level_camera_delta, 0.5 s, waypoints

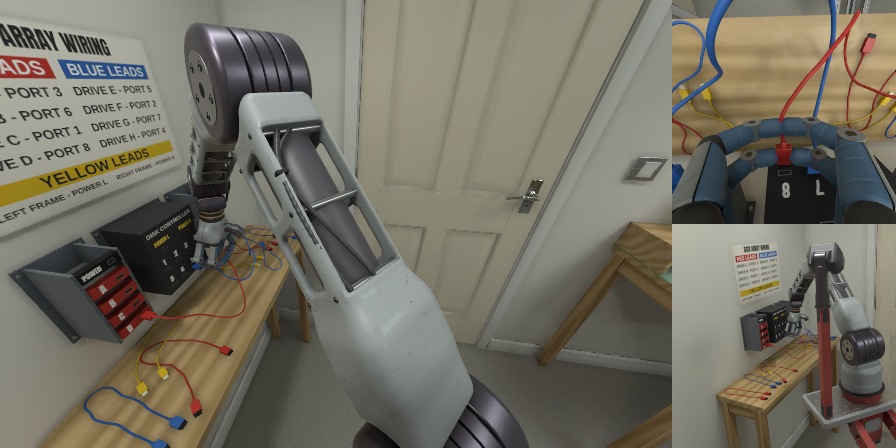R -343 453 541, -13 99 -3, -18 -6 -98, 0, tips 18 -7 129, 18 4 128, -18 13 129, -18 -15 130. Base. Camera 1414, 0 51 86, 100 0 0

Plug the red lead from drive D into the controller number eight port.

R499500500500500500500t500515489i500477482m500474482r500526481 B500500499
